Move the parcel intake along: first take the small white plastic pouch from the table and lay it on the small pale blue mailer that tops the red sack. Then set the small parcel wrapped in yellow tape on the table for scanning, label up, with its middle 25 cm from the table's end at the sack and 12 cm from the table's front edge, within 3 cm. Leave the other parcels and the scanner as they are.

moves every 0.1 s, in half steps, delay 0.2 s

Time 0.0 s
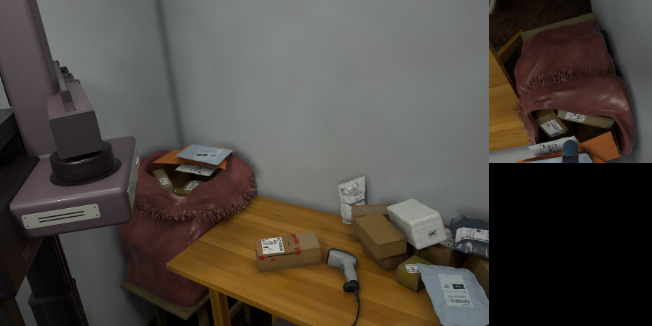C524 R330633635500600500485500599142t500418647i571541647m429541647e340572612

hold
R523500499504504501500
R557500495509510504500
R598498493515518506500
R630496490520524509500
R649494489524528510500
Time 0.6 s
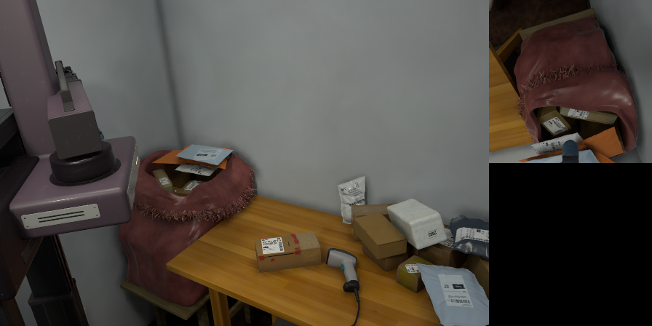C524 R336633634499600503488497599142t500418647i571541647m429541647e344572610

R657492489527530509500
R659490489527530509500
R659488489527530507500
R659484489527528507500
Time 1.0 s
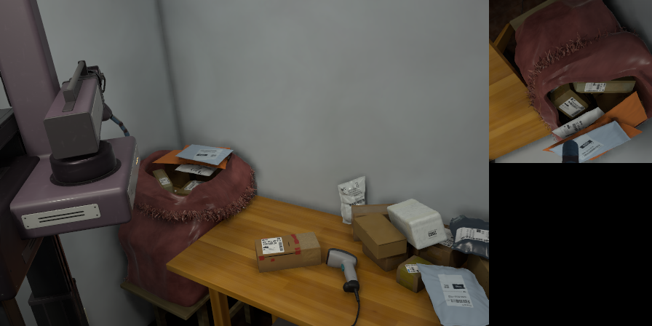C524 R361632633494598518505483598142t500418647i571541647m429541647e367572600

R659482491527528507500
R658480495527528507500
R659478499527530507500
R658476501526530504500
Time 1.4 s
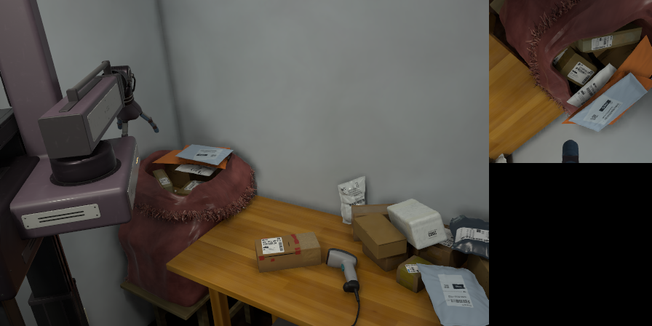C524 R389630633494594534523468592142t500418647i571541647m429541647e391572588

R658476503526528504500
R656474503526528504500
R656472503528528505500
R655468498528528503500
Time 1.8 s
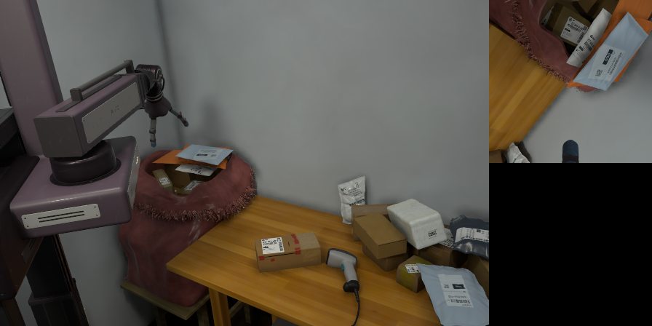C524 R420625634498586551542455579142t500418647i571541647m429541647e416572578

R656466494526526502500
R655466488527526500500
R654464484526528502500
R653462481529528501500
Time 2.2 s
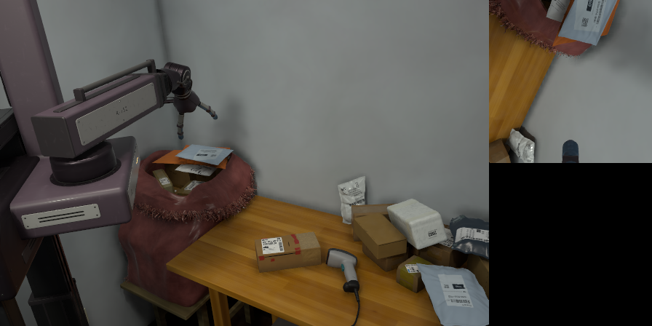C524 R448619634505577564554444563142t500418647i571541647m429541647e434572572

R651460479529528501500
R649456478529526501500
R649456478529526501500
R651454481529526499500
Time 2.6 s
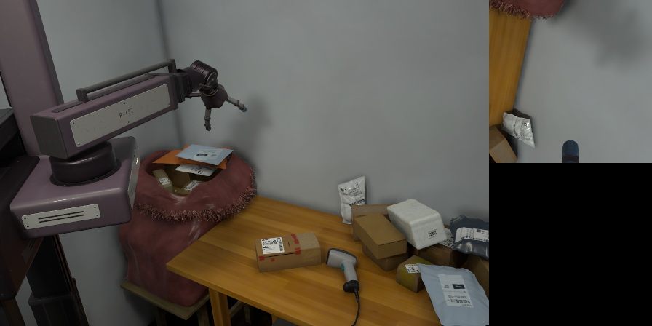C524 R471613632514567573563437545142t500418647i571541647m429541647e447572567

R650454483529528499500
R651452487527526498500
R651452489527526498500
R650450491528524496500
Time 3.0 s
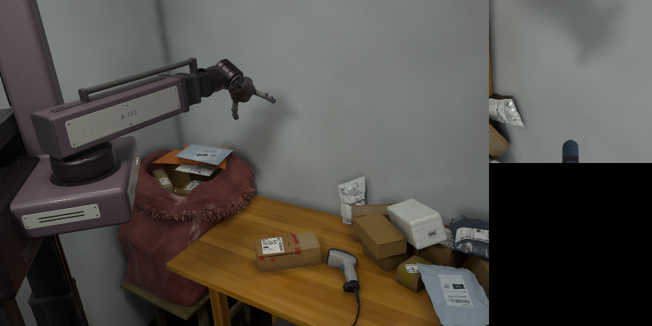C524 R498605629525553581569431524142t500418647i571541647m429541647e463572561

R648448491528524496500
R648448491528524496500
R650448493528524496500
R650448493528522494500
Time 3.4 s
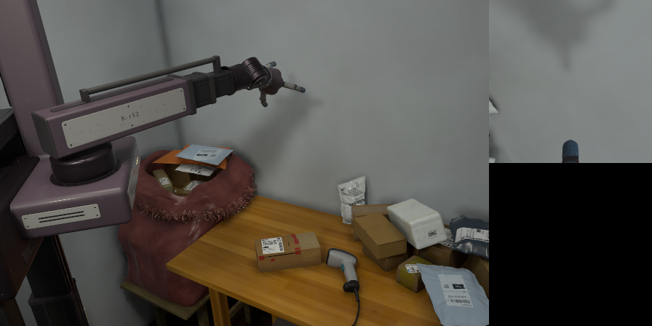C524 R528595628539537584570428499142t500418647i571541647m429541647e484572560

R648446492526522494500
R642448493526522494500
R631452493524520493500
R612458494522516493500
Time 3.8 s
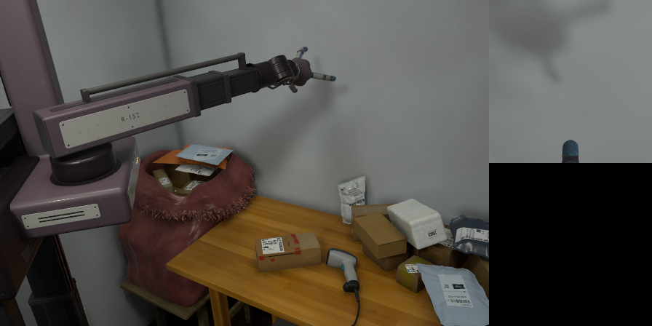C524 R554585627551523583566428479142t500418647i571541647m429541647e502572561

R594466496518514494500
R563476497512510495500
R533486498
R511494498502502499500
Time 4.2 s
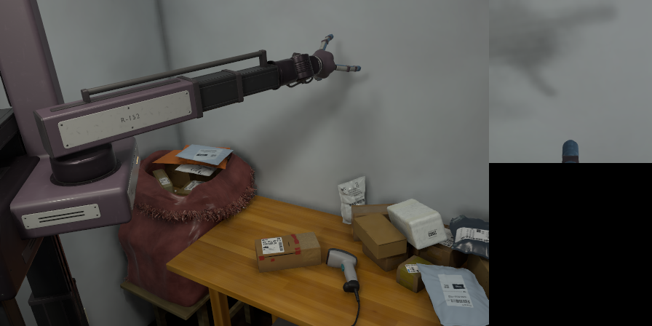C524 R572579626559512580562430465142t500418647i571541647m429541647e515572563

hold
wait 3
R500506500e500506500
R500514500e500514500
R500522500e500524500
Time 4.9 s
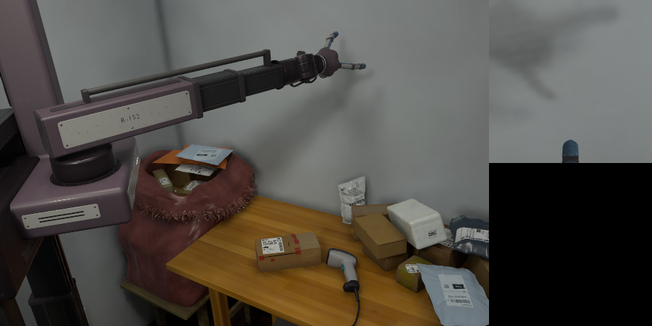C524 R573578626559511580561430464142t500418647i571541647m429541647e516572563

R500530500e500530500
R500538500e500538500
R500546500e500546500
R500554500e500550500
